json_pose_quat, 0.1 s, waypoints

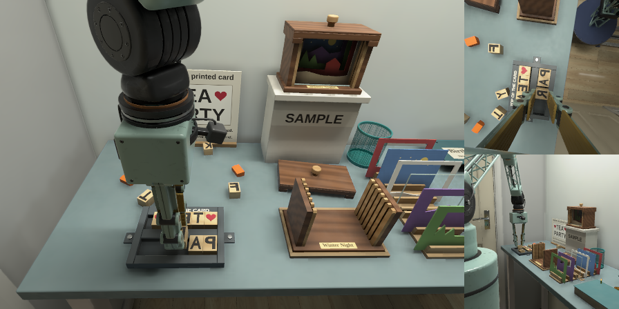R 690 -495 71, -1 -1 -100, 1 100 -1, 33. Camera 618 -189 471, -6 -80 -60, -100 4 5
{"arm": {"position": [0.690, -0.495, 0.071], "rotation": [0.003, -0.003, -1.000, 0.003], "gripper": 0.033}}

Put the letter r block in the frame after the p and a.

{"arm": {"position": [0.690, -0.496, 0.072], "rotation": [0.003, -0.009, -1.000, 0.002], "gripper": 0.000}}
